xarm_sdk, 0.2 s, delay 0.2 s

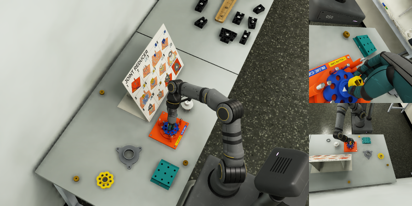R 399 -137 68, 2 1 -100, -31 95 0, 19, tips 13 22 105, 18 53 106, 4 55 105. Base. Camera 178 617 1598, 20 -47 -86, -89 -46 4
arm.set_servo_cartesian([399.0, -136.9, 67.6, 179.8, 1.0, -162.0])
arm.set_gripper_position(204)
arm.move_thumb(12.7, 22.4, 104.7)
arm.move_index(18.2, 53.1, 105.9)
arm.move_middle(3.6, 55.5, 105.2)
base.move(0.0, 0.0, 0.0)

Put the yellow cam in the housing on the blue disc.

arm.set_servo_cartesian([398.7, -137.0, 58.3, 180.0, 0.9, -162.3])
arm.set_gripper_position(46)
arm.move_thumb(13.6, 34.1, 101.7)
arm.move_index(17.7, 44.6, 102.8)
arm.move_middle(3.8, 51.9, 104.1)
base.move(0.1, 0.0, 0.0)
